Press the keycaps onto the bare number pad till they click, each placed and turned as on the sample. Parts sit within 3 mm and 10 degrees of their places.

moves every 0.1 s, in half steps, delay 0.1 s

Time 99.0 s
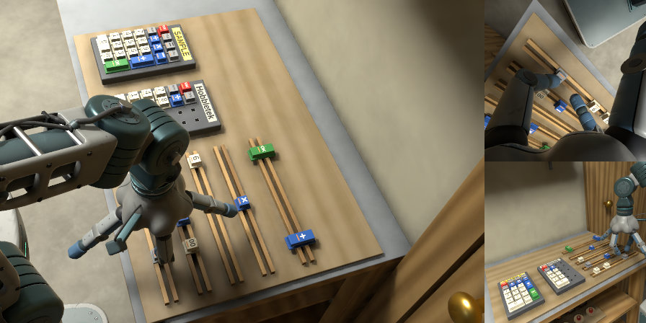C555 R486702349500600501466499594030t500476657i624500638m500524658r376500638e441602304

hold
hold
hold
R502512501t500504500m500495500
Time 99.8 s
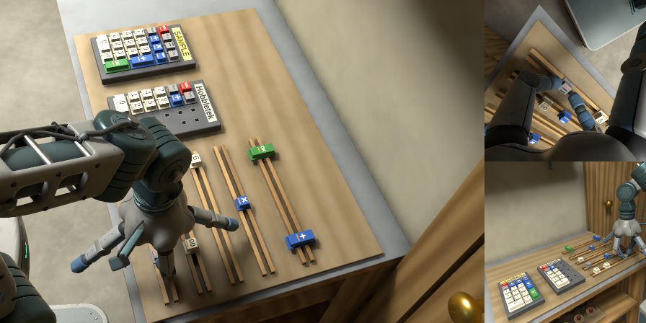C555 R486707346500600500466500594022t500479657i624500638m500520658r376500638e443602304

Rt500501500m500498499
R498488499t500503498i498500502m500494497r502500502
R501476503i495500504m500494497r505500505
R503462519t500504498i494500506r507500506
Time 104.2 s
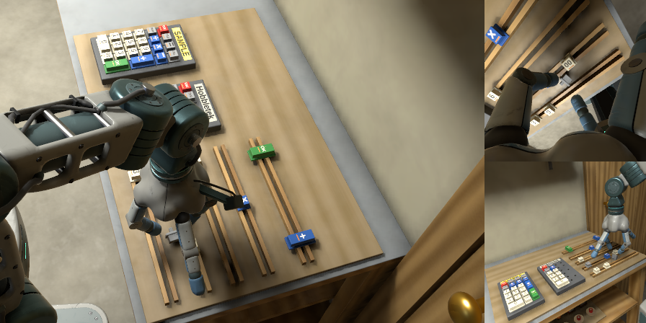C555 R491702356500600500408500461037t500472658i624500638m500528658r376500638e448602310

R500504500500498500500
hold
hold
R502510501
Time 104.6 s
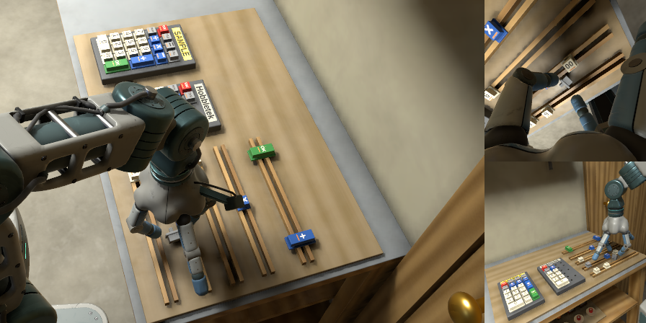C555 R491703356500600500409500458037t500472658i624500638m500528658r376500638e448602310

R502520501
R502524501
R500522500
R501516498
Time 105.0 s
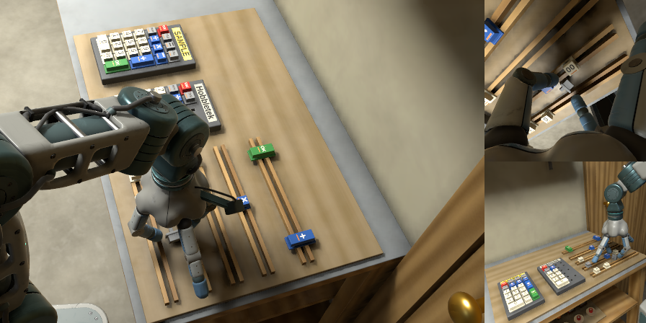C555 R491707356500600500409500458037t500472658i624500638m500528658r376500638e450602312

R501510498
R500504500
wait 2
Rt500505500m500490500
hold
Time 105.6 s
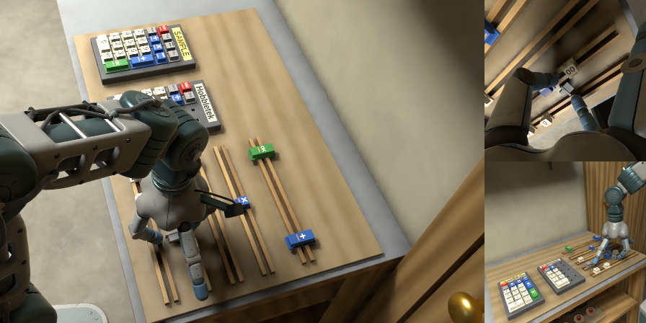C555 R492709356500600500409500458036t500473658i624500638m500528657r376500638e451603313

Rt500505500m500495500
Rt500505500m500496500
Rt500503500m500499500
Rt500502498i499500501m500495498r501500501
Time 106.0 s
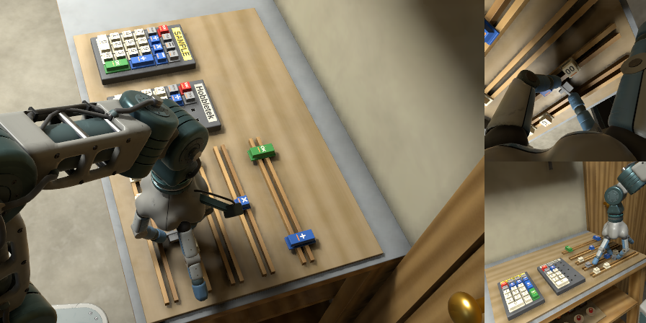C555 R491709356500600500409500458023t500478658i624500638m500520657r376500638e451603313

Rt500501498i497500503r503500503
Rt500502499i496500504m500494498r504500504
Ri496500504r504500503
Rr503500502
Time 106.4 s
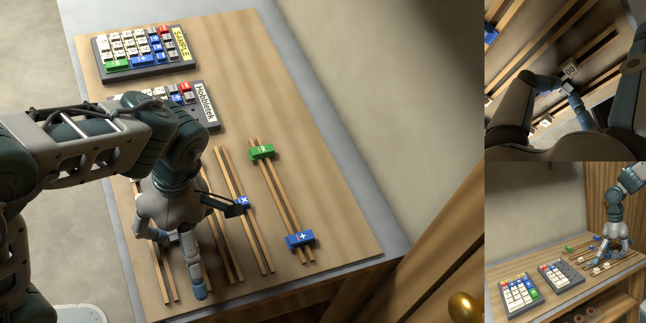C555 R491709356500600500409500458021t500479657i622500640m500519657r379500641e451603313

R500496500i498500502r503500502
R500490500r505500504
R500476500
R500458500
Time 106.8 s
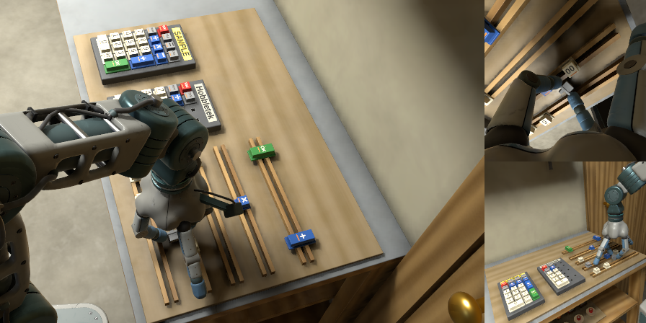C555 R491708356500600500409500458021t500479657i619500643m500519657r383500644e450603312

R500458500500522500500
R500478500500560500500
R500496500500588500500
R500502500500596500500
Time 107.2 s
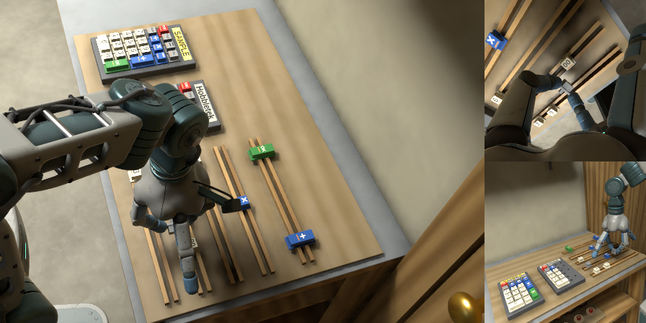C555 R491701356500600500403500476021t500479657i618500643m500519657r386500646e447602309

R500500500500598500500
R500500500499598502500
R500500500499598502500
R500500500500598500500
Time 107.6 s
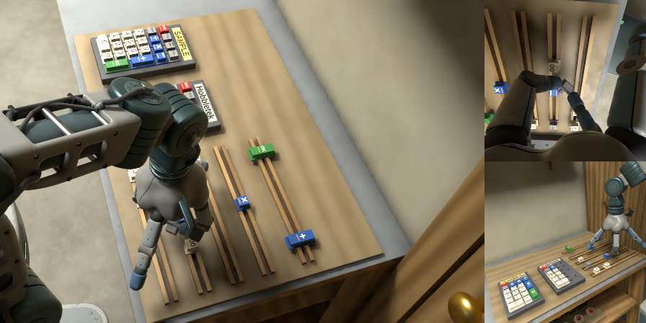C555 R491701356500600500411500545021t500479657i618500643m500519657r386500646e447602310

R507496514500582500500
R517492536500554500500
R527494558500534500500
R533498569500530500500
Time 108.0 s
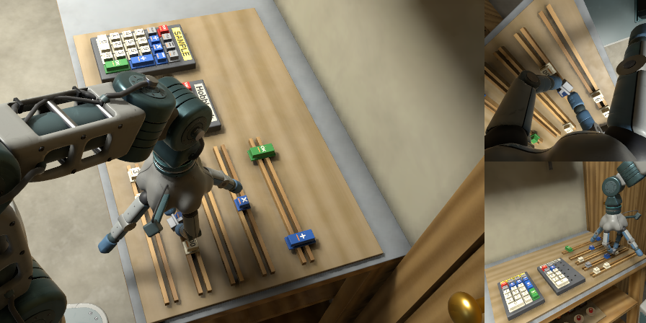C555 R493700360500600500450500587021t500479657i618500643m500519657r386500646e448602313

R529508559500524500500e538510548
R516522533500512500500
R503522508
R500512500503500499500
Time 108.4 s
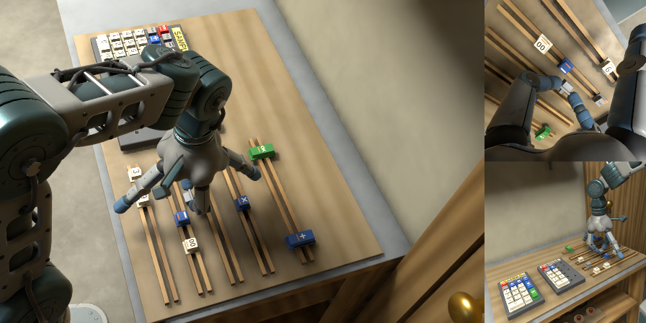C555 R498702371500600499466501594021t500479657i618500643m500519657r386500646e455604323

hold
hold
hold
R504514502
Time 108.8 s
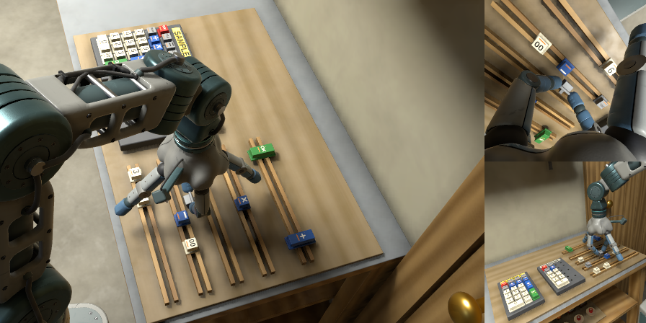C555 R498703371500600500466500594021t500479657i618500643m500519657r386500646e456604324

R507528503
R507526503500502500500
R504516502
R503506499
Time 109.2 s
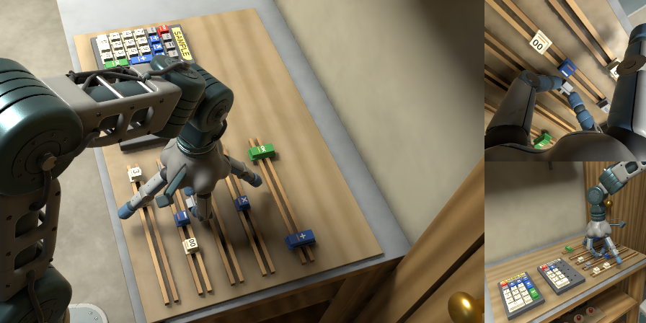C555 R499708371500600500466500594021t500479657i618500643m500519657r386500646e458604326

R506502501
R510500502
R509500504
hold
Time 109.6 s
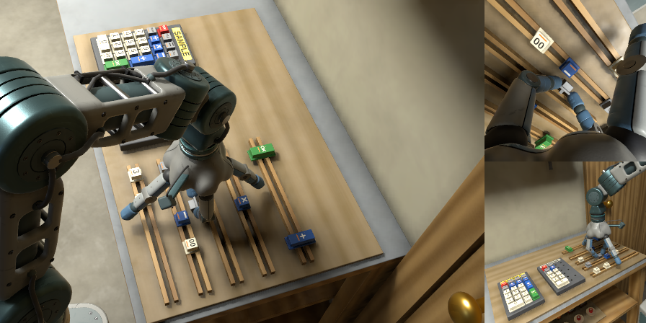C555 R500708372500600500467500594021t500479657i618500643m500519657r386500646e459605327

R502500501
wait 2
Rt500501499m500498499
Rt500501500m500501500
Rt500498500m500502500
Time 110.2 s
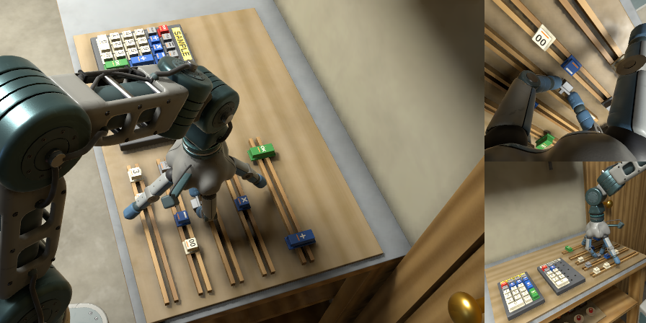C555 R501709372500600500466500594021t500479657i618500643m500519657r386500646e459605327

Rt500496500m500504500
Rt500495500m500504500
Rt500497500i502500499m500505500r497500498
Ri504500497r494500495
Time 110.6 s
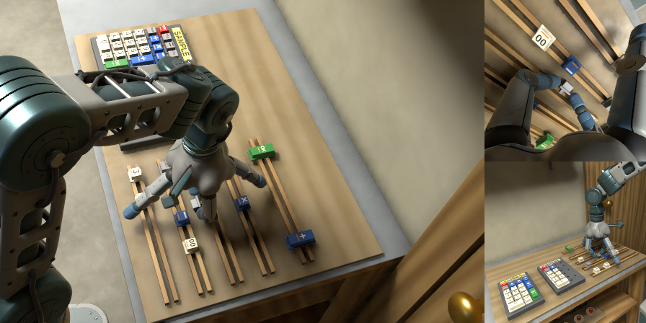C555 R501709372500600500466500594028t500475657i618500643m500522658r386500646e459605327

Ri504500496r493500494
Ri504500496r494500494
Rr495500496
R500494500
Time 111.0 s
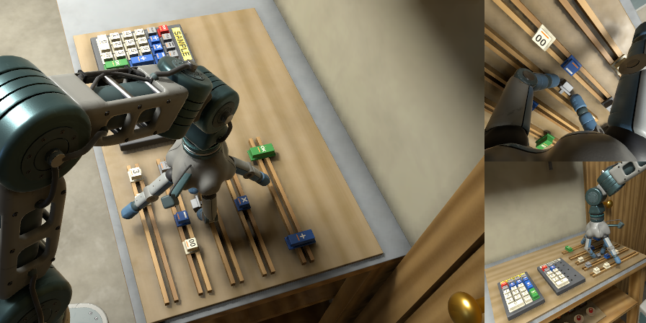C555 R501709372500600500466500594033t500474657i622500640m500526658r379500641e459605327

R498486499i501500499
R495480498
R486482496
R486488496
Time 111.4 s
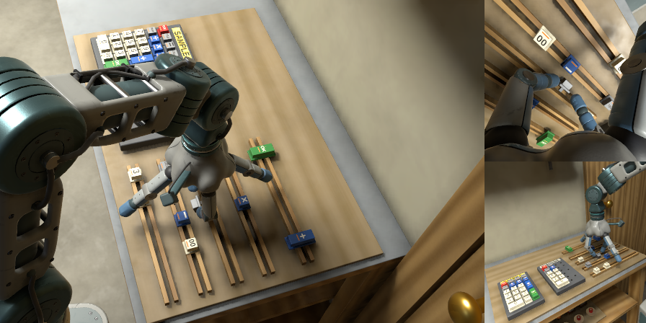C555 R501706372500600500466500594033t500474657i624500638m500526658r376500638e458604326

hold
hold
R500500500
hold
R500502500m500499500
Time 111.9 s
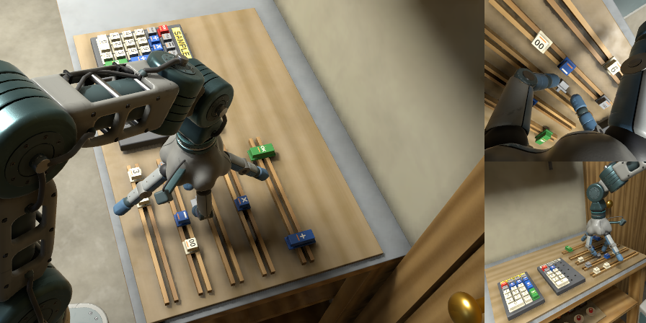C555 R499705371500600500466500594033t500474657i624500638m500526658r376500638e457604324

R501514498500502500500t500503499i499500501m500495498r501500501
R503524499502504501500t500501500i500500499m500499500r500500499
R503524499502504501500t500502499i499500501m500496499r501500501
R501518498t500500501i501500499m500501501r499500499
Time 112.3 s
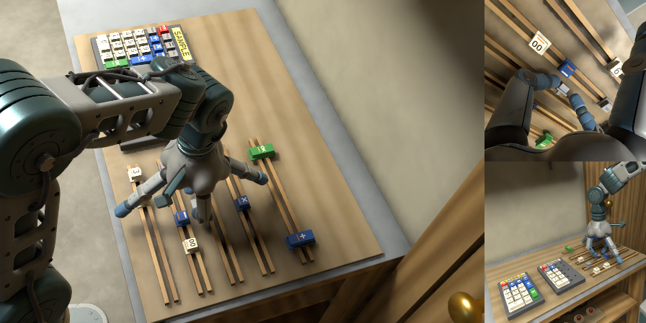C555 R499708371500600501468499595029t500476657i623500639m500524657r377500639e458604325

R500512500
R500508500
hold
hold
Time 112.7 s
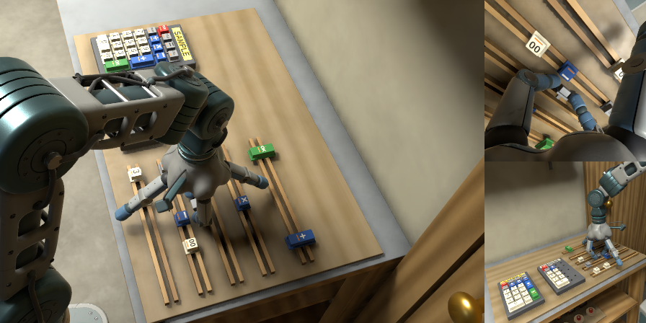C555 R499710371500600501469499595029t500476658i624500638m500524658r376500638e459605326

hold
Rt500506500m500495500
hold
Rt500506500m500495500
Rt500505500m500495500
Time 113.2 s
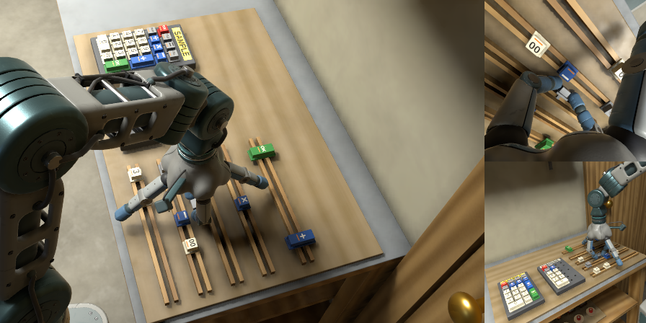C555 R499710371500600501469499595020t500481658i624500638m500520658r376500638e459605326

Rt500502499m500498499
Rt500504498i498500502m500495498r502500502
Ri496500504r504500504
Ri495500504m500495498r505500504
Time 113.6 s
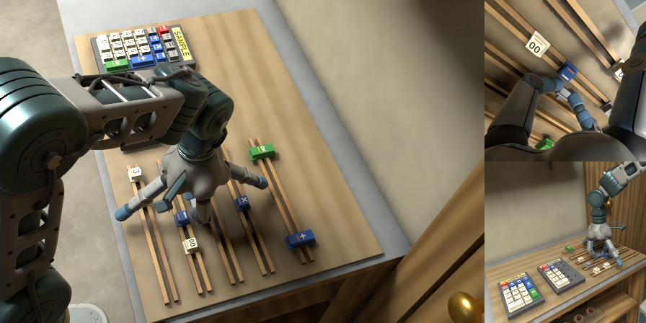C555 R499710371500600501469499595015t500484657i623500639m500518657r377500639e459605326

Ri496500503r504500503
Ri497500503r503500503
R500496500i494500504r506500504
R500490500
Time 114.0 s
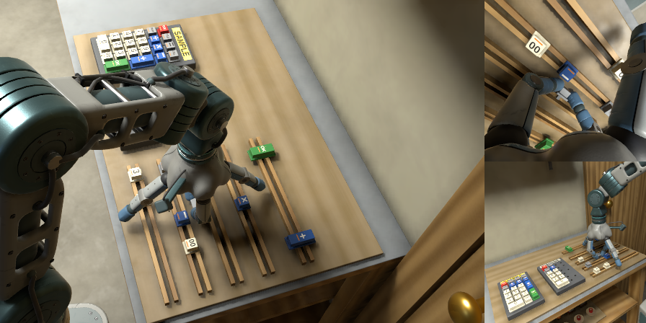C555 R499710371500600501469499595015t500484657i619500643m500518657r381500643e459605326

R495478506
R486464518498496499500
R482466521
R491482511
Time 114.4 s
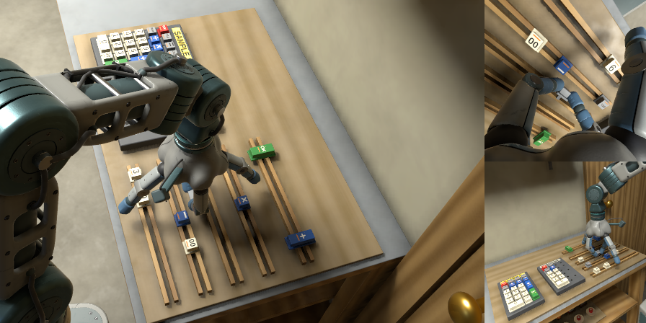C555 R497705373500600501467500594015t500484657i613500646m500518657r387500646e457604325

hold
hold
R500500500500498500500
hold
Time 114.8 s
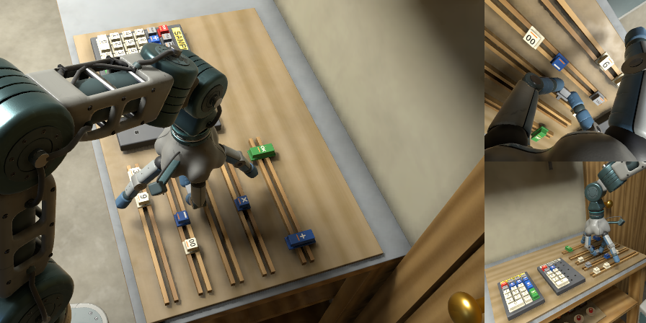C555 R497704374500600500467500594015t500484657i613500646m500518657r387500646e456604325

hold
R502512501
R505526502
R505528502
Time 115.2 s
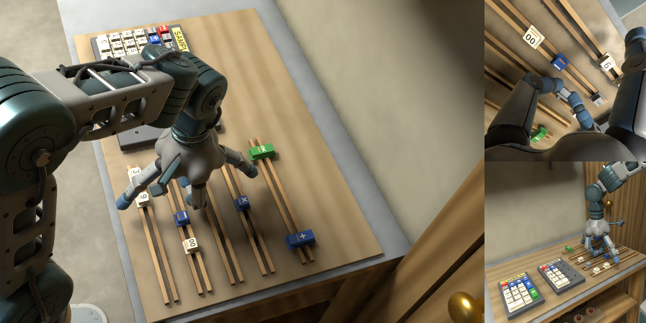C555 R497705374500600500466500594015t500484657i613500646m500518657r387500646e456604326

R502520501
R504510502
R506502501
R508498501
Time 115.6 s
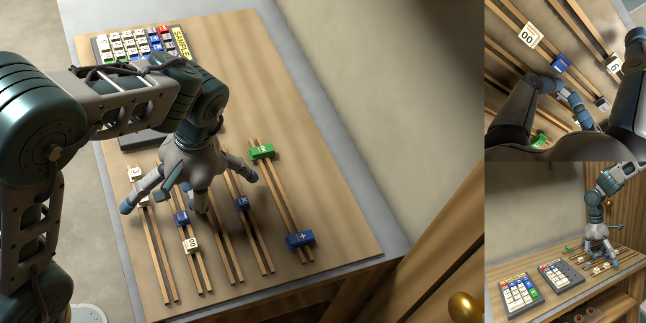C555 R498709375500600500466500594015t500484657i613500646m500518657r387500646e458605328

R507494503
R507494503
R507496503
R507496503
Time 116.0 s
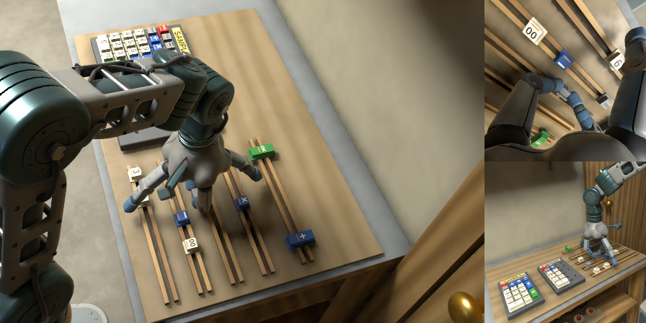C555 R500708375500600500466500594015t500484657i613500646m500518657r387500646e459605329

R507496503
R508496501
R508498501
R508498501
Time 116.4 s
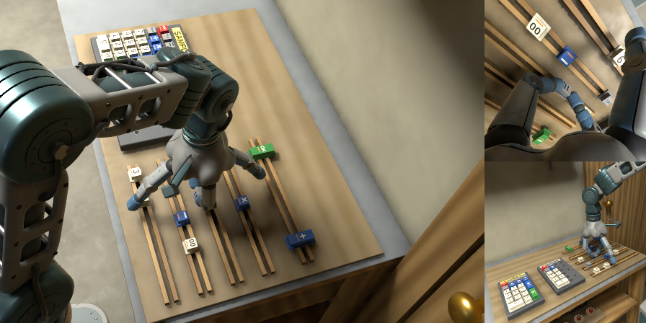C555 R501707376500600500466500594015t500484657i613500646m500518657r387500646e459605329

R509500504
R509500504
R509502504
R510500502
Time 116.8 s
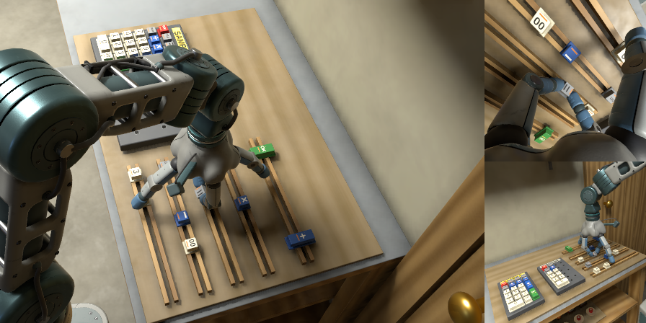C555 R503707376500600500466500594015t500484657i613500646m500518657r387500646e460605330

R510498502
R512498503
R511500505
R507500503
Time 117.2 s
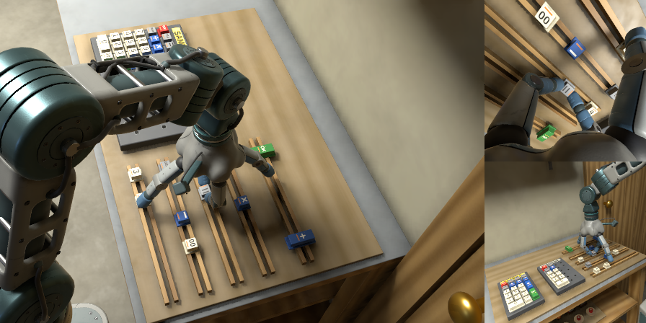C555 R505707377500600500466500594015t500484657i613500646m500518657r387500646e462606331

hold
hold
hold
R498504499
R498508499
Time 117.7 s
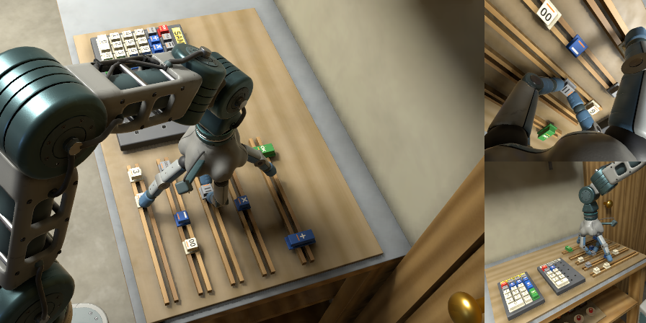C555 R506707377500600500466500594015t500484657i613500646m500518657r387500646e462606332

R498510499
R500508500
hold
hold
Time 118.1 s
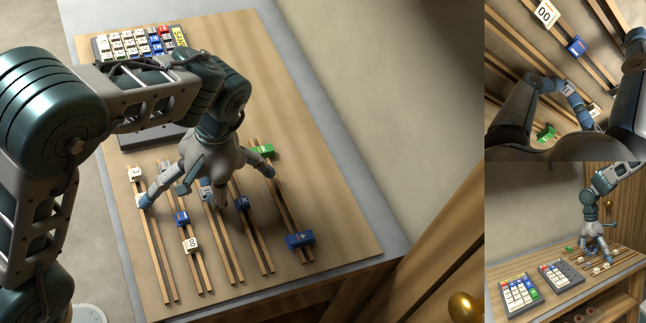C555 R505709377500600500466500594015t500484657i613500646m500518657r387500646e463606332

Rt500502499m500496498r500500501
Rt500501500m500499500r500500501
Rt500499500m500501500r501500500
Rt500496500m500503500r499500499
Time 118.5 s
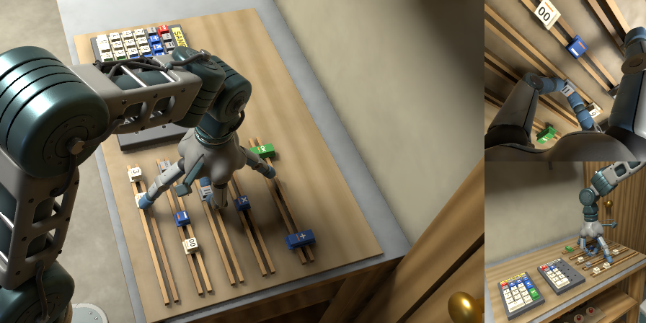C555 R505708377500600500466500594015t500484657i613500646m500518657r386500647e463606332

Rt500494500m500505500
Rt500492500i505500496m500508500r495500496
Rt500492500i507500495m500508500r493500495
Rt500493500m500507500r493500494
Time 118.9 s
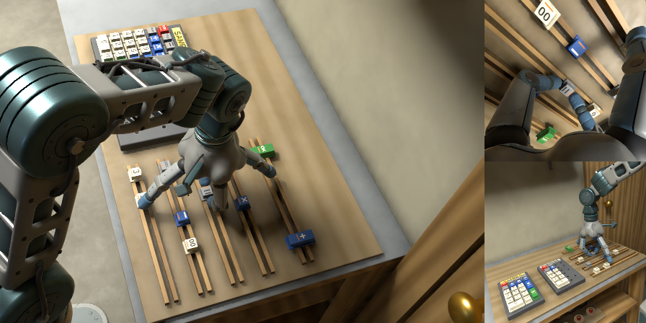C555 R505709377500600500466500594027t500477657i616500644m500523657r384500644e463606332

Ri505500497r494500495
Rt500501500i504500497m500498500
R500498500t500504500i499500501m500495499r501500500
R500490500i497500503r503500502
